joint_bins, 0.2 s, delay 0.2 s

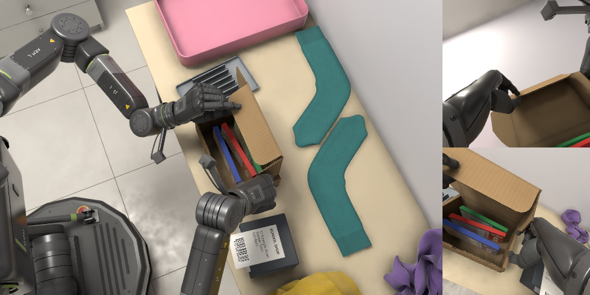R joints 83 27 -66 94 53 -74 57, 599 -29 85, -3 25 -97, 99 16 1, 26, tips 16 23 123, 14 86 125, 6 44 73, -10 41 64, -21 40 58. L joints 63 47 -77 113 -66 -61 118, 599 138 172, 97 -21 -13, -13 -3 -99, 0, tips 14 -41 123, 15 -60 127, 6 -45 62, -10 -43 56, -22 -42 51. Torso joints 173. Base. Camera 456 -319 1206, 8 34 -94, 97 -24 0

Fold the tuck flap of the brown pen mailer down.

128 128 128 128 128 128 128 101 128 128 128 128 128 128 128 128 128 128 128 128 128 128 128 134 133 133 144 162 130 107 0 124 143 135 124 106 138 128 128 128 128 128 128 128 128 128 128 128 128 128
